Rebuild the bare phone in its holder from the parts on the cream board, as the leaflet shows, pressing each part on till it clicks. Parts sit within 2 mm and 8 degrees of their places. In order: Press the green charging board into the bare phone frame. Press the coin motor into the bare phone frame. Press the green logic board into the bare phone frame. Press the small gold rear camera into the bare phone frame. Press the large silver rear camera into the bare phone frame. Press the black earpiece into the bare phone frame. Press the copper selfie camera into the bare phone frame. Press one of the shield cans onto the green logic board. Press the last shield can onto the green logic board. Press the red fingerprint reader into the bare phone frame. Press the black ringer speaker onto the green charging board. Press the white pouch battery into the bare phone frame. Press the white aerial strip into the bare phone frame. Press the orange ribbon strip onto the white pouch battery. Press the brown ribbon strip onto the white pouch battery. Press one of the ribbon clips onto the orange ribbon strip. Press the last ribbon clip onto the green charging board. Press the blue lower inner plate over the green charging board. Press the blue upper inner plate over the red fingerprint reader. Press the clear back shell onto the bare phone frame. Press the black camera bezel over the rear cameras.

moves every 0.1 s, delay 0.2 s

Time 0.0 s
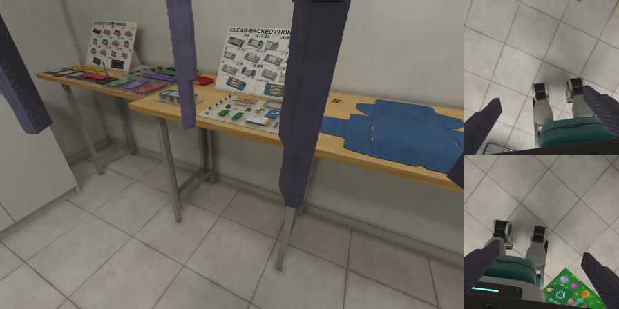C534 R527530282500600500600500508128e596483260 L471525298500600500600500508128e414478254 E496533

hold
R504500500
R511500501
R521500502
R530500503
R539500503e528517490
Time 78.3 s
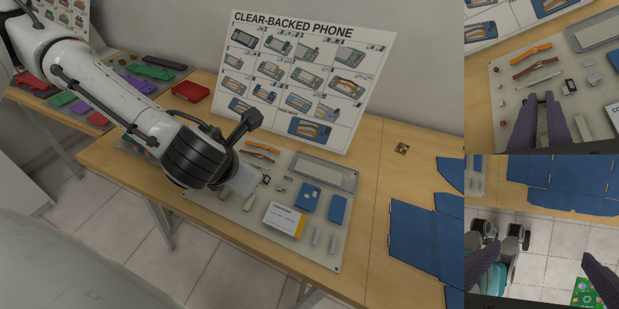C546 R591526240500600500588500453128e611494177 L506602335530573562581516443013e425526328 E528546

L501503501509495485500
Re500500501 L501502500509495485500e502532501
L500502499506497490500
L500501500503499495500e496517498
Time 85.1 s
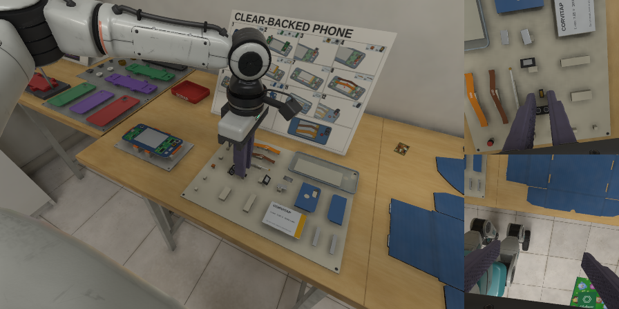C546 R591526240500600500588500453128e611494177 L505604336500600500453500412018e431524329 E528546

L500504500
hold
hold
L500500500500500500482
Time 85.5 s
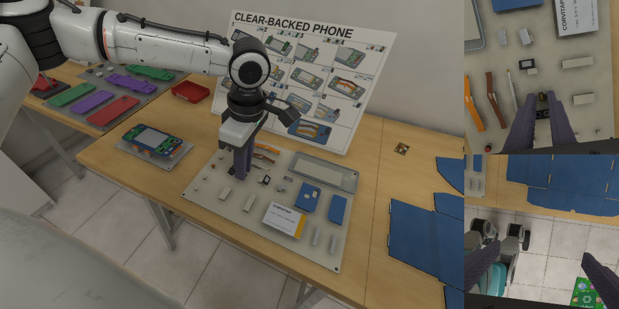C546 R591526240500600500588500453128e611494177 L505607335500600500453500412018e432525329 E528546

hold
hold
hold
hold
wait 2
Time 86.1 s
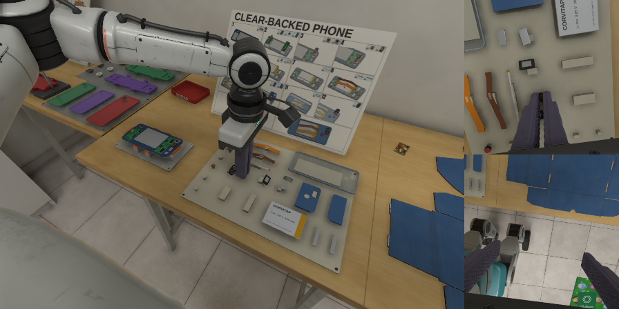C546 R591526240500600500588500453128e611494177 L505607335500600500453500412006e432525329 E528546

hold
L500497500500499500500
L500493500500497500500e501494499
L500488500500491500500e500491498
L499485500500485500500e499491498
L497482501500482500500
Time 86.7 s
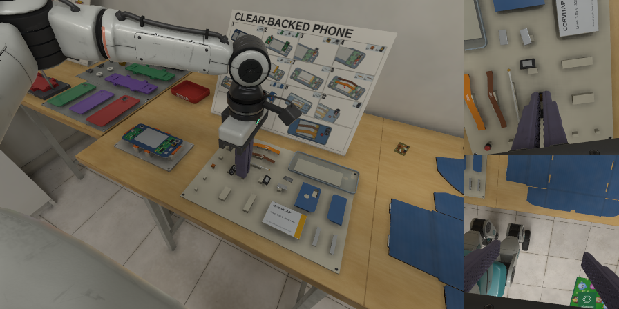C546 R591526240500600500588500453128e611494177 L505605335500600500455500411006e431524329 E528546

L493480503500481500500
L486481505500482500500
L480483508500482500500
L474488510499482501500
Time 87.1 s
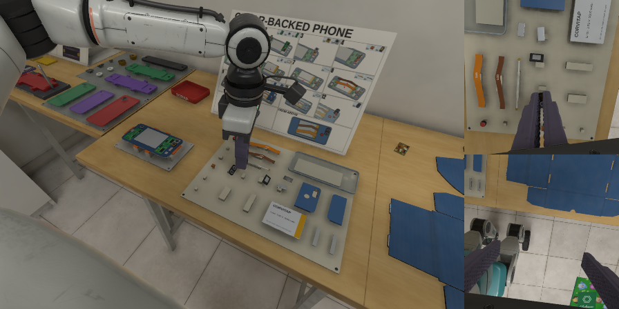C546 R591526240500600500588500453128e611494177 L503597336500600500482500402006e427519327 E528546

L470493511499482501500
L468497512500482500500e471500490
L467499512500482500500e472500489
L467500511500481501500
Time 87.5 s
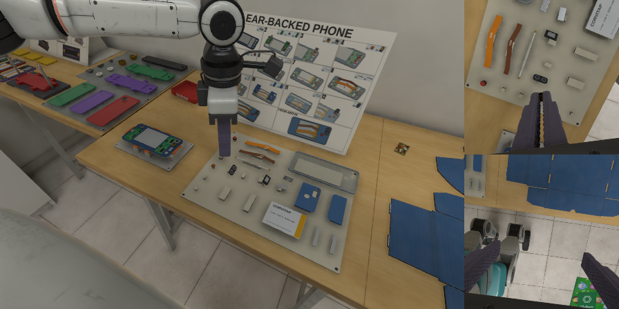C546 R591526240500600500588500453128e611494177 L491592341500600500510500400006e416519323 E528546

L468500512500481501500
L468500512500482501500
L468501512500482500500
L469502512500482500500
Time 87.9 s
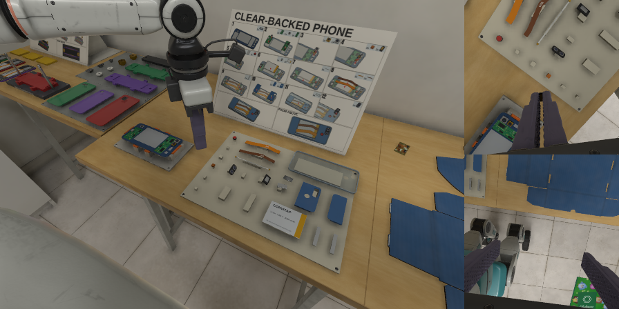C546 R591526240500600500588500453128e611494177 L477592346500600500537500407006e405521319 E528546

L472503511500482501500
L476505509500482501500
L480508507500482500500
L486511505500482500500e493502495
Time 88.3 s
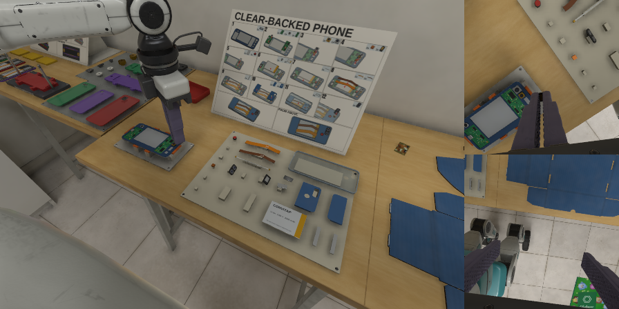C546 R591526240500600500588500453128e611494177 L465592350500600500559500419006e399524315 E528546

L492512503500482501500
L497510502501482501500
L499508500501483500500
L500505500500488500500
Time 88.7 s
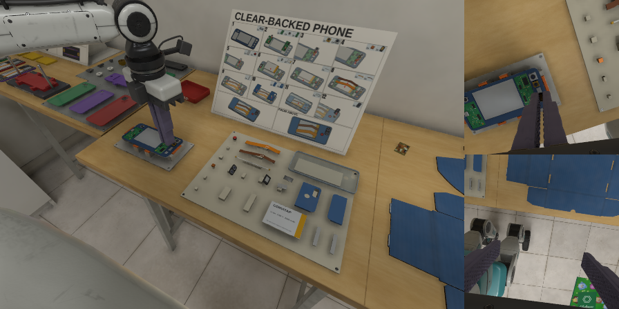C546 R591526240500600500588500453128e611494177 L458597353499600500581500441006e395526313 E528546

L500503500500494500500
hold
hold
hold
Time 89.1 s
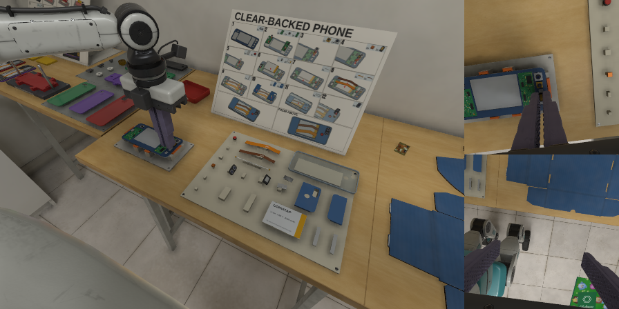C546 R591526240500600500588500453128e611494177 L458599353499600500589501454006e395526313 E528546

L500504500
L500507500500501499500
L500507500
L500506500
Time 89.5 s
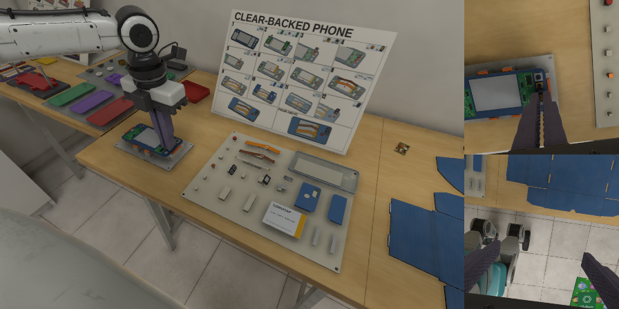C546 R591526240500600500588500453128e611494177 L458600353500600500589501454006e395527313 E528546

L500506500
L500507500
L500509500
L500512500
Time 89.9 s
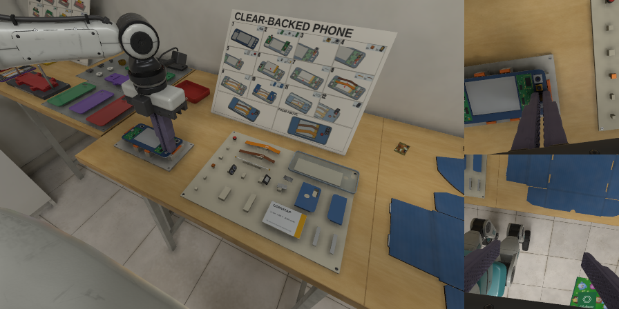C546 R591526240500600500588500453128e611494177 L458603353500600501588500453006e395528313 E528546

L500512500
hold
hold
L500507500
L500502500498500500510
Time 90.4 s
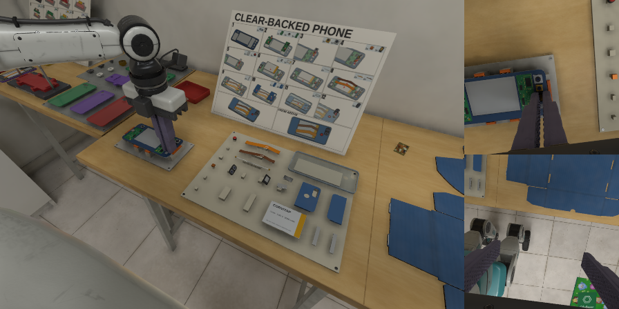C546 R591526240500600500588500453128e611494177 L458603353500600501589500453006e395528314 E528546

L500501500499500500506
hold
hold
hold
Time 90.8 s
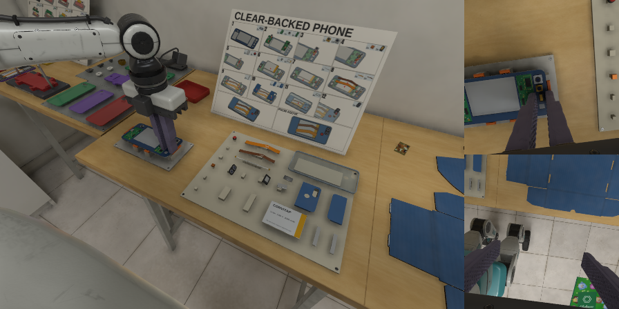C546 R591526240500600500588500453128e611494177 L458603353500600500588500453016e395528313 E528546

hold
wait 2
L500494500
L502486499
L510480496
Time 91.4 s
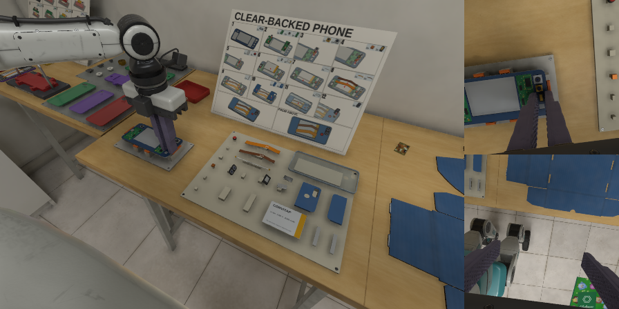C546 R591526240500600500588500453128e611494177 L458603353500600500588500453012e395528313 E528546

L520479492500500500508e511487506
L534484486e521484512
L544492482e528487516
L546501481e532490517
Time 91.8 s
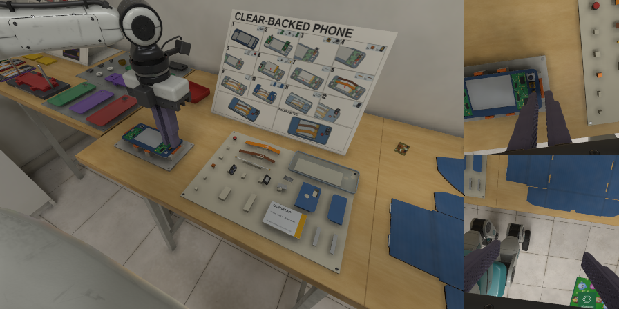C546 R591526240500600500588500453128e611494177 L464595350500600500589500454012e400523316 E528546

L541508482e531493515
L530514487
L518519493
L508517497
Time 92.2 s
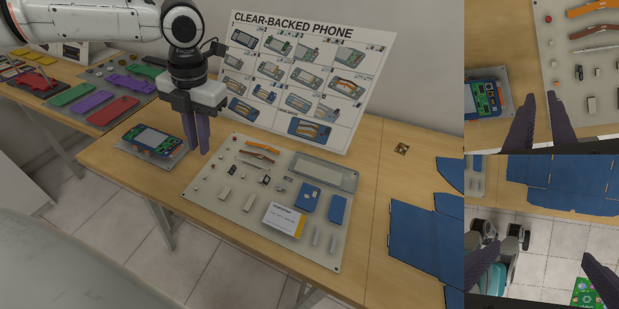C546 R591526240500600500588500453128e611494177 L483596342499600500589501453020e413520322 E528546

L502511499
L500505500
hold
hold
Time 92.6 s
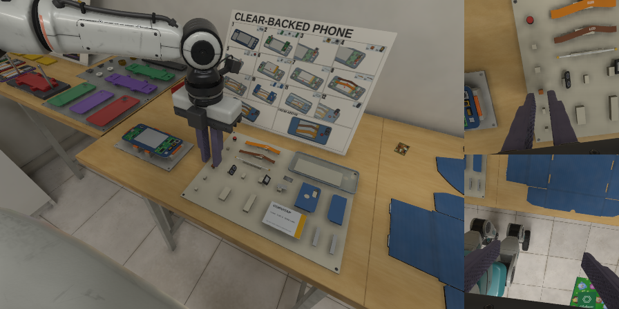C546 R591526240500600500588500453128e611494177 L486602341500600500589500454020e415522323 E528546

hold
L500503500
L500506500
L500508500
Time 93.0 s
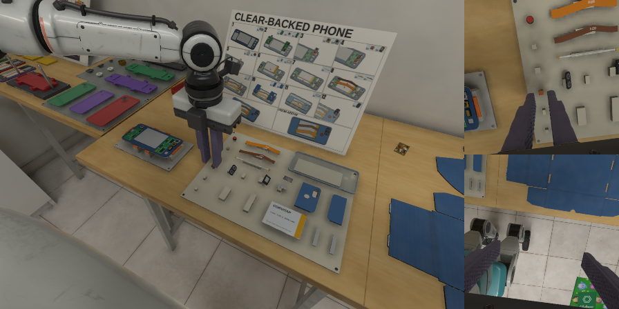C546 R591526240500600500588500453128e611494177 L486603341500600500589500454020e414522323 E528546

L500508500
L499506501
L500504500
L500502500
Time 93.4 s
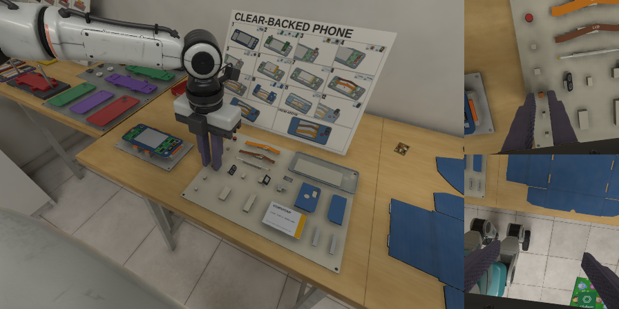C546 R591526240500600500588500453128e611494177 L486606341500600500589500453020e415523324 E528546

L500501500
L500500500500500500480
L500500500
hold
hold
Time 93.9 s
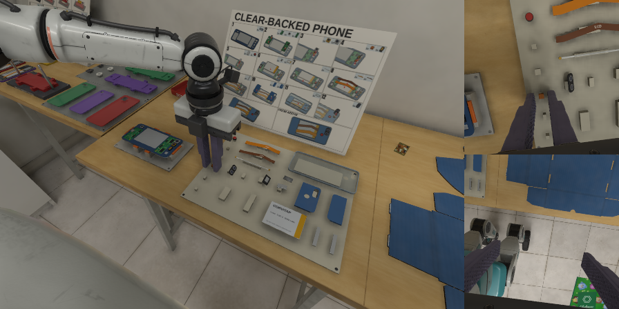C546 R591526240500600500588500453128e611494177 L486607341500600500589500454020e415524324 E528546

hold
hold
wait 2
L500493500
L499485500
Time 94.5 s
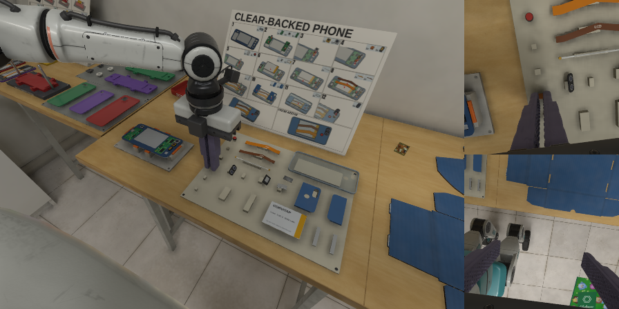C546 R591526240500600500588500453128e611494177 L486607341500600500589500454007e415524324 E528546

L495476501
L489471503e490489493
L474474507e479493488
L459481511e468502483
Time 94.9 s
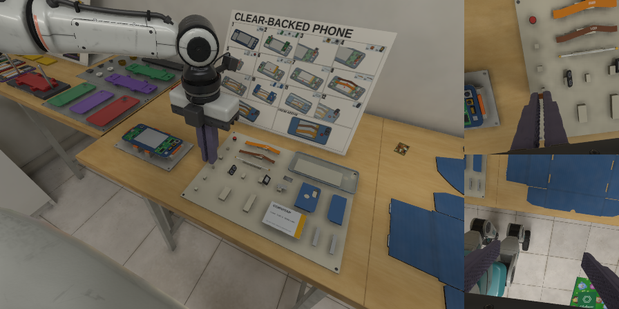C546 R591526240500600500588500453128e611494177 L484597342500600500589500454007e412521322 E528546

L452492512e465509481
L452501512e468512481
L460508511500501501500
L470513508
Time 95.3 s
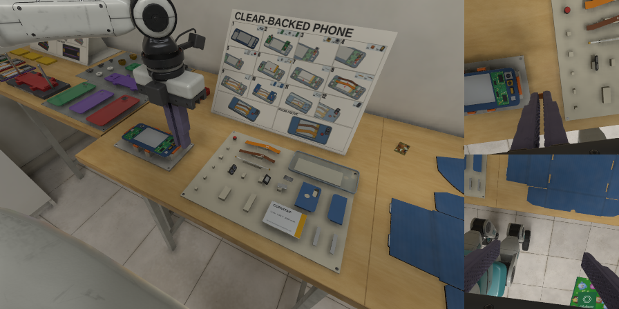C546 R591526240500600500588500453128e611494177 L467592346501600500589499453007e401522316 E528546

L483516505
L494515502
L499509501
hold
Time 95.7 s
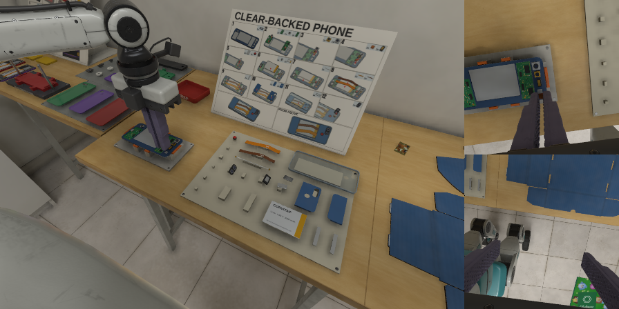C546 R591526240500600500588500453128e611494177 L456598349500600500588500453007e392527310 E528546

hold
hold
L500504500
L499507499
L499507499
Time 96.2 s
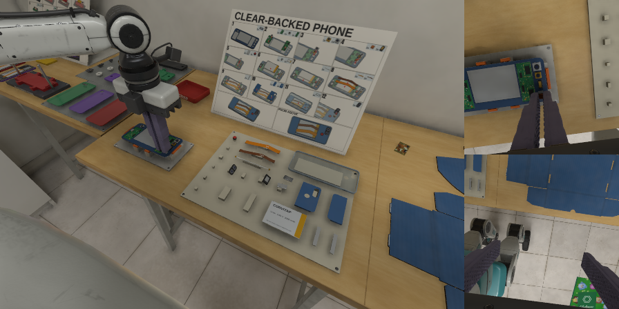C546 R591526240500600500588500453128e611494177 L456599349500600500588500453007e392528311 E528546

L500506500
L500506500
L500507500
L500508500
